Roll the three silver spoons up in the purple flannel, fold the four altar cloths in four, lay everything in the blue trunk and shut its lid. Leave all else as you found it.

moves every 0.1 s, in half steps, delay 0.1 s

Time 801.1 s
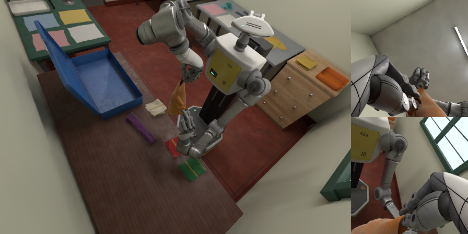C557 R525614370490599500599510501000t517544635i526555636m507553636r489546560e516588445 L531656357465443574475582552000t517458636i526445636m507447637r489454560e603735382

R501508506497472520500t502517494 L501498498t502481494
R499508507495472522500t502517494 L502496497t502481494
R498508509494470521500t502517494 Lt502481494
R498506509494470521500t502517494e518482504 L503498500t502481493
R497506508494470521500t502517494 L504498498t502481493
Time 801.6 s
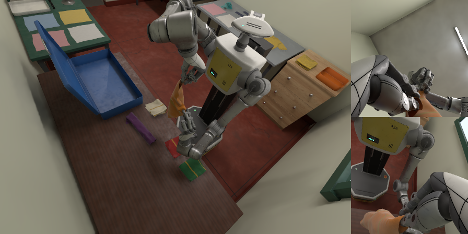C557 R524617370473596491592529525000t517544635i526555636m507553636r489546560e521584445 L532656356465443574475582552000t517458636i526445636m507447637r489454560e603735381

R499504507494470518500t502517494 L502498497t502481493
R499504507495470516500t502517494 L502498497t502481494
R499502507496470515500t502517494 L501498498t502481494
R499502507499470512500t502517494 L503498500t502481494
R501500506499468507500t502517494 L504498498t502481493
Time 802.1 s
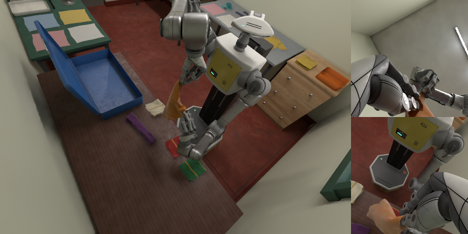C557 R523618370464591478577542548000t517544635i526555636m507553635r489546560e523580447 L532656354465443574475582552000t517458636i526445636m507447637r489454560e603734380

R501498506499468504500t502517494 L502498497t502481493e503498490
R501498506499468502500t502517494 L502498497t502481493
R499498507500466500500t502517494 L501498498t502481494
R498498506501464498500t502517494 L503496500t502481494
R498498506501466498500t502517494 L504496498t502481494
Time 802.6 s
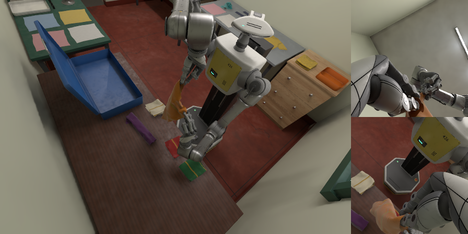C557 R523618370471590468558543569000t517544635i526555636m507553635r489546560e523580448 L533656353465443574475582552000t517458636i526445636m507447637r489454560e603734379

R498500506501466498500t502517494 L502498497t502481493
R498500506501466498500t502517494 L502498497t502481493
R498498506500466500500t502517494 L504498498t502481493
R499498504500466500500t502517494 L504498498t502481494
R501498506500466500500t502517494 L504498498t502481494
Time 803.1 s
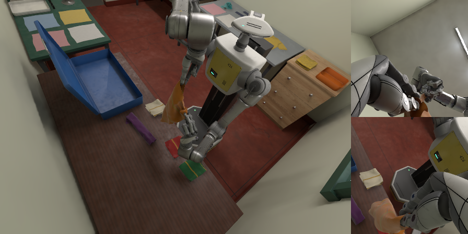C557 R523618370484591461535542584000t517544635i526555636m507552635r489546560e522581448 L534656351465443574475582552000t517458636i526445636m507447637r489454560e604734378

R499498504500466500500t502517494e500500500 L501498498t502481494
R498498506500466500500t502517494 L501498498t502481493
R498498506500466500500t502517494 L502498497t502481493
R499498504500466500500t502517494 L504498498t502481493
R498498503500466500500t502517494 L504498498t502481494
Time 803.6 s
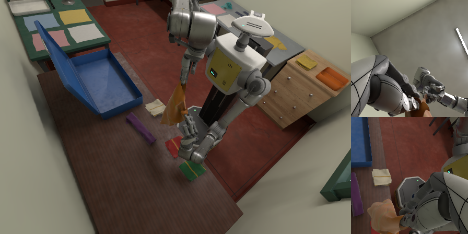C557 R523618370497591458507542590000t517544635i526555636m507552635r489546560e522580449 L534656350465443574475582552000t517458636i526445636m507447637r489454560e604734377

R499500504499468502500t502517494 L504498498t502481494
R499500504499468502500t502517494e502498504 L502498497t502481494
R499498504500466500500t502517494e509492505 L501496498t502481493
R499496504500466500500t502517494 L502496497t502481493
R499498504500474500500t502517494 Lt502481493
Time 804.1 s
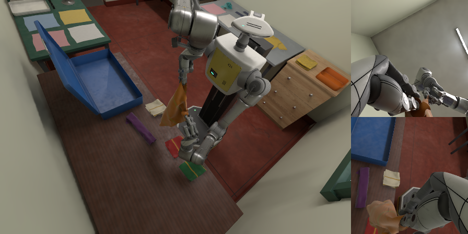C557 R523618370509591459480542588000t517544635i526555636m507552635r489546560e523578451 L535656348465443574475582552000t517458636i526445636m507447637r489454560e604734376

R500498503t502517494 L502500501t502481494
Rt502517494 Lt502481494
Rt502517494 Lt502481494
Rt502517494 Lt502481493
Rt502517494 Lt502481493
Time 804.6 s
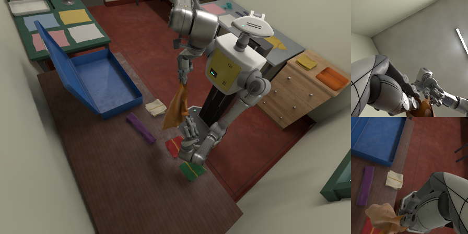C557 R523618370512591460475542587000t517544635i526555636m507552635r489546560e522578451 L535656348465443574475582552000t517458636i526445636m507447637r489454560e604734376

Rt502517494 Lt502481493
Rt502517494 Lt502481494
R499498504500498500500t502517494 Lt502481494
Rt502517494 Lt502481494
Rt502517494 Lt502481493
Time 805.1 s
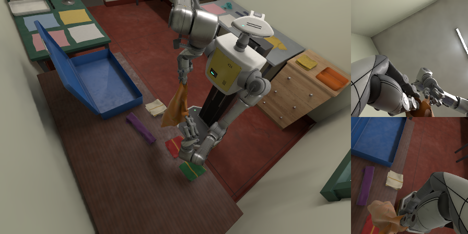C557 R523618370512591460474542587000t517544635i526555636m507552635r489546560e522578451 L535656348465443574475582552000t517458636i526445636m507447637r489454560e604734376

Rt502517494 Lt502481493
Rt502517494 Lt502481493
Rt502517494 Lt502481494
Rt502517494 Lt502481494
Rt502517494 Lt502481494
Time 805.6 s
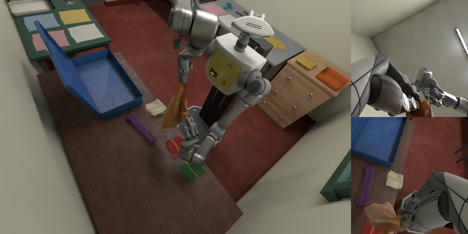C557 R523618370512591460474542587000t517544635i526555636m507552635r489546560e522578451 L535656348465443574475582552000t517458636i526445636m507447637r489454560e604734376

Rt502517494 Lt502481493
Rt502517494 Lt502481493
Rt502517494 Lt502481493
Rt502517494 Lt502481494
Rt502517494 Lt502481494
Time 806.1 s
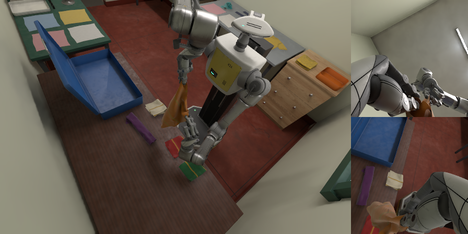C557 R523618370512591460474542587000t517544635i526555636m507552635r489546560e522578451 L535656348465443574475582552000t517458636i526445636m507447637r489454560e604734376

Rt502517494 Lt502481494
Rt502517494 Lt502481493
Rt502517494 Lt502481493
Rt502517494 Lt502481493
Rt502517494 Lt502481494
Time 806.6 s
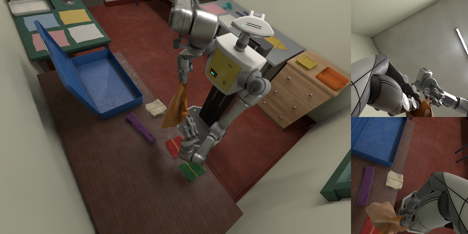C557 R523618370512591460474542587000t517544635i526555636m507552635r489546560e522578451 L535656348465443574475582552000t517458636i526445636m507447637r489454560e604734376

Rt502517494 Lt502481494
R502502504500492500500t502517494 L502498501t502481494
R499506504500478500500t502517494 L503498500t502481493
R498508503500468500500t502517494 L504498498t502481493
R496510505499466502500t502517494e492500507 L504498498t502481493
R499510504499466502500t502517494e492500507 L504498498t502481494
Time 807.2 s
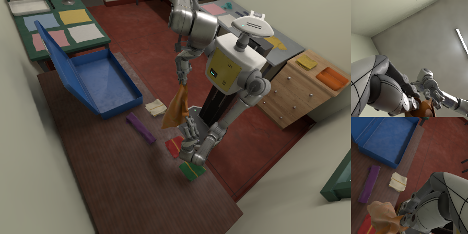C557 R523620370519591463458542580000t517544635i526555636m507552635r489546560e521578452 L535656347465443574475582552000t517458636i526445636m507447637r489454560e604733375

R499508504500466500500t502517494e492504504 L507496498t502481494
R498508503500466500500t502517494 L505498497t502481494
R498508503502466501500t502517494 L504498498t502481493
R498508503502466501500t502517494 L503498500t502481493
R498510503500466500500t502517494 L504498498t502481493
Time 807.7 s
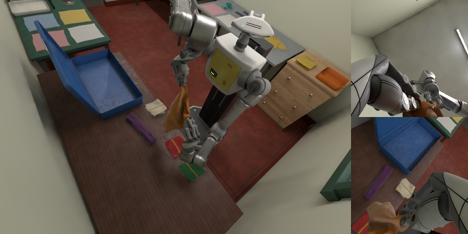C557 R522622371529591472435541564000t517544635i526555636m507552635r489546560e519579453 L536656346465443574475582552000t517458636i526445636m507447637r489454560e605733375

R498510503499466502500t502517494 L504498498t502481494
R498508503500466503500t502517494 L504496498t502481494
R498508503502466504500t502517494 L506496499t502481494
R498508503502466504500t502517494 L505498497t502481493
R496508502501466506500t502517494 L505498497t502481493
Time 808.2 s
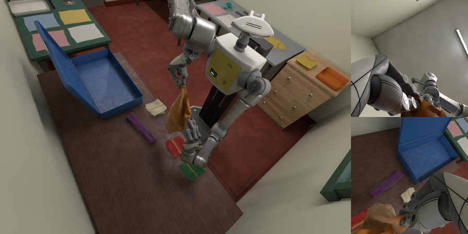C557 R522625371534592483417539541000t517544635i526555636m507552635r489546560e517580455 L537656344465443574475582552000t517458636i526445636m507447637r489454560e605733374

R496508502501466506500t502517494 L504498498t502481493
R496508502501466506500t502517494 L506498499t502481494
R498508503502466504500t502517494 L504498498t502481494
R499508502501466506500t502517494 L504498498t502481494
R498508503501466506500t502517494 L504498498t502481493
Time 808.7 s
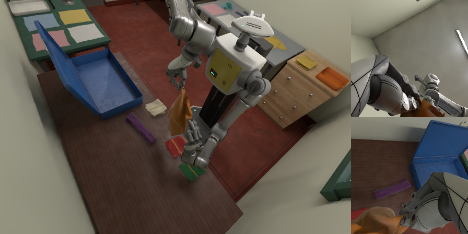C557 R521628371534594495407534514000t517544635i526555636m507552635r489546560e514581456 L538656343465443574475582552000t517458636i526445636m507447637r489454560e605733373

R498506503501466506500t502517494e494500508 L506498499t502481493
R498506503499466507500t502517494 L506496499t502481493
R498506503497466508500t502517494 L506496499t502481494
R498508506497468508500t502517494 L504498498t502481494
R498508506498468509500t502517494 L503498500t502481494
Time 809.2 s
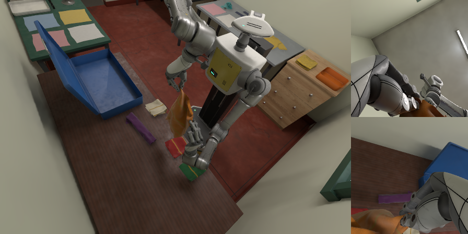C557 R520630371528596504405528484000t517544635i526555636m507552635r489546560e512580459 L539656341465443574475582552000t517458636i526445636m507447637r489454560e606733373

R496508505498466509500t502517494 L503498500t502481493
R499508504497466508500t502517494 L506498499t502481493
R499506504497468508500t502517494 L504498498t502481493
R499506504497468508500t502517494 L504498498t502481494
R499508504495468509500t502517494 L504496498t502481494
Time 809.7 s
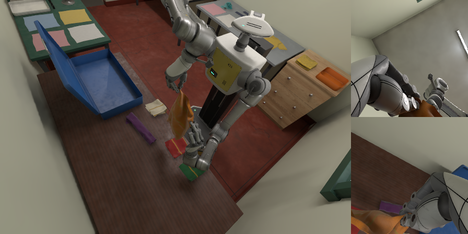C557 R519633372518598509413521456000t517544635i526555636m507552635r489546560e508581463 L540656340465443574475582552000t517458636i526445636m507447637r489454560e606733372

R499508504494468508500t502517494 L504498498t502481494
R499506504492468507500t502517494 L504498498t502481493e505500491
R499506504492468507500t502517494 L506498499t502481493e506500492
R498508506491468508500t502517494 L504498498t502481493
R501508506491470508500t502517494 L504498498t502481494
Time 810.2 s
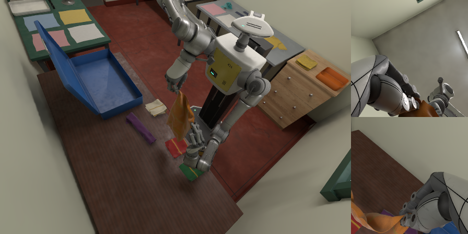C557 R518635372509599507428511431000t517544635i526555636m507552635r489546560e503584469 L541656339465443574475582552000t517458636i526445636m507447637r489454560e608733371

R498508506491470508500t502517494 L504498498t502481494
R499508504489468507500t502517494e477514525 L504498498t502481494
R499508504488468509500t502517494e476516527 L504498498t502481493
R501506506492476507500t502517494 Lt502481493
Rt502517494 L503496502t502481493
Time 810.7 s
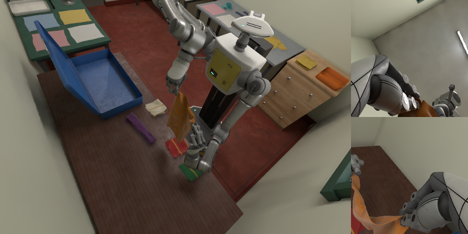C557 R517638372500600500449500414000t517544635i526555636m507552635r489546560e498587475 L542656338465443574475582552000t517458636i526445636m507447637r489454560e608733370

Rt502517494 Lt502481494
R503498502498500499500t502517494 Lt502481494
Rt502517494 Lt502481494
Rt502517494 Lt502481493
Rt502517494 L500498503t502481493
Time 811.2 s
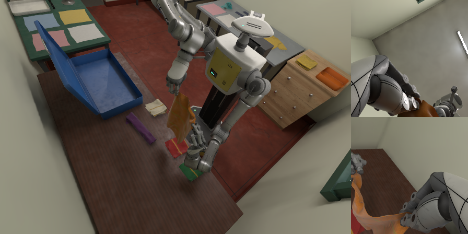C557 R517638372500600499450500414000t517544635i526555636m507552635r489546560e497587476 L542656338465443574475582552000t517458636i526445636m507447637r489454560e608733370

R500498503t502517494 Lt502481493
Rt502517494 Lt502481494
Rt502517494 Lt502481494
Rt502517494 Lt502481494
Rt502517494 Lt502481493
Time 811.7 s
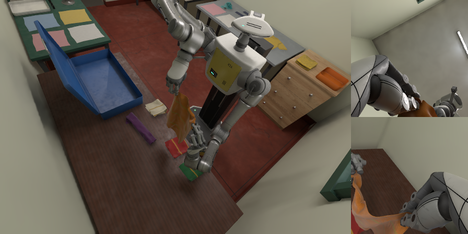C557 R517638372500600499449500414000t517544635i526555636m507552635r489546560e497588476 L542656338465443574475582552000t517458636i526445636m507447637r489454560e608733370

Rt502517494 Lt502481493
Rt502517494 Lt502481493
Rt502517494 Lt502481494
Rt502517494 Lt502481494
Rt502517494 Lt502481494
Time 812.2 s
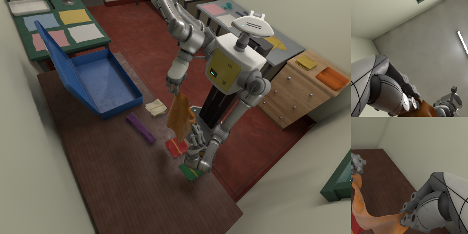C557 R517638372500600499449500414000t517544635i526555636m507552635r489546560e497588476 L542656338465443574475582552000t517458636i526445636m507447637r489454560e608733370

Rt502517494 Lt502481493
Rt502517494 Lt502481493
Rt502517494 Lt502481493
Rt502517494 Lt502481494
Rt502517494 Lt502481494
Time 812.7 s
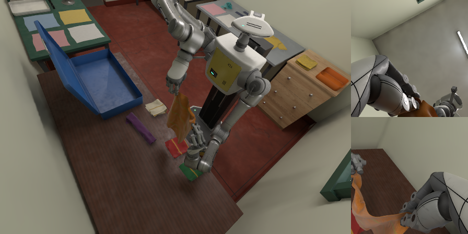C557 R517638372500600499449500414000t517544635i526555636m507552635r489546560e497588476 L542656338465443574475582552000t517458636i526445636m507447637r489454560e608733370

Rt502517494 Lt502481494
Rt502517494 Lt502481493
Rt502517494 Lt502481493
Rt502517494 Lt502481493
Rt502517494 Lt502481494
R499500502t502517494 L499498502500498497500t502481494
R493506499498502503500t502517494 L494498495497496488500t502481494
R486514499495502503500t502517494 L487496490495496478500t502481493
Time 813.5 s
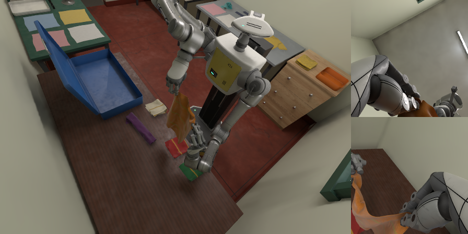C557 R517638372500600499449499414000t517544635i526555636m507552635r489546560e497588476 L542656338463443574476582551000t517458636i526445636m507447637r489454560e609733369

R484516498495502503500t502517494 L483494489495496473500t502481493
R481516498495504503500t502517494 L482494491497496472500t502481494e524494476
R480516500495504503500t502517494 L480496490494496472500t502481494e515496484
R480516500495502503500t502517494 L480496490494494472500t502481494e508496486
R478516498493502505500t502517494 L480494490494494472500t502481493e508494483
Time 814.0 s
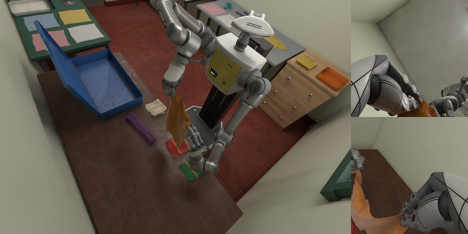C557 R512643370497600495447494415000t517544635i526555636m507552635r489546560e495590477 L536656334449458575495588547000t517458636i526445636m507447637r489454560e615732363

R478514498493504505500t502517494 L480494490495494473500t502481493
R480514500495504503500t502517494 L479494491495494473500t502481493
R479514501495504503500t502517494 L479496491495496473500t502481494
R479514501495504503500t502517494 L478494493493496474500t502481494
R479514501493504505500t502517494 L478494493493494474500t502481494
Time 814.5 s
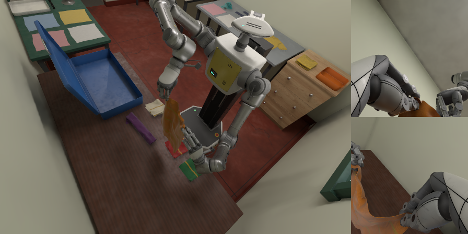C557 R506647369493599490445488417000t517544635i526555636m507552635r489546560e494591478 L530656331438475574515589543000t517458636i526445636m507447637r489454560e621728355

R479514501493504505500t502517494 L478494493494494475500t502481493
R479514501495504503500t502517494 L478494493495494473500t502481493
R477512500495502503500t502517494 L475494493495496473500t502481493
R477512500495502503500t502517494 L475494493494496475500t502481494
R476512501495504503500t502517494 L475494493494494475500t502481494
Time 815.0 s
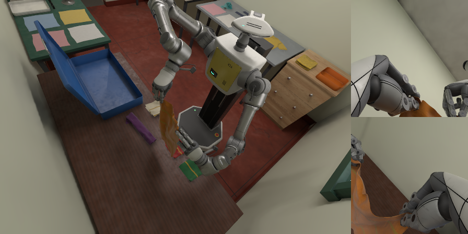C557 R500651368489598485443482420000t517544635i526555636m507552635r489546560e492593479 L523656328432494573534585540000t517458636i526445636m507447637r489454560e629720343

R478512503495504503500t502517494 L475494496494494475500t502481494
R478512503493504505500t502517494 L475496496494496475500t502481493
R476512501493504505500t502517494 L474498495494496475500t502481493
R475512503495504503500t502517494 L472498493494496475500t502481494e517440452
R475512503496504505500t502517494 L471498495494494475500t502481494
